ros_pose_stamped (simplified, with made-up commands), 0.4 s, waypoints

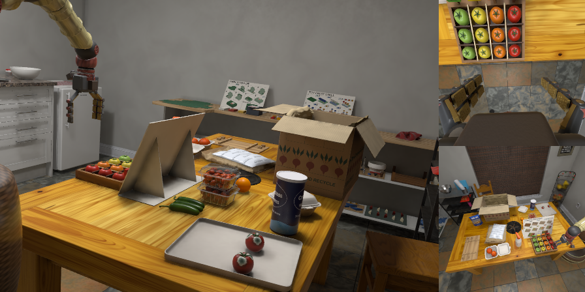R 636 406 997, 0 0 -100, -96 -28 1, 132. Base. Camera -201 -967 1302, 76 62 -22, 65 -76 11
pose: {position: {x: 0.6360, y: 0.4058, z: 0.9972}, orientation: {x: 0.799, y: -0.602, z: -0.001, w: 0.003}}
gripper: {position: 0.1320}
base: {forward: 0.0000, left: 0.0000, turn_left: 0.000}

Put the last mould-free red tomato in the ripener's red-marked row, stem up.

finished: true
